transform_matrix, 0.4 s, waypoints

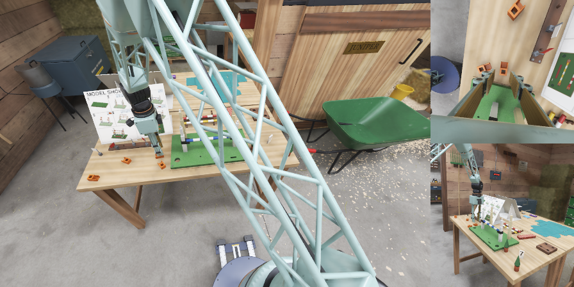R 620 533 71, -1 -2 -100, 96 29 -2, 46. Base. Camera 59 214 754, 66 2 -75, 4 -100 0
matrix: -0.293 0.956 -0.012 0.620 0.956 0.293 -0.021 0.533 -0.017 -0.018 -1.000 0.071; gripper: 0.046
base: 0.000 0.000 0.000

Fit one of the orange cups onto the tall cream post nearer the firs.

matrix: -0.293 0.956 0.003 0.621 0.956 0.293 -0.001 0.539 -0.002 0.002 -1.000 0.064
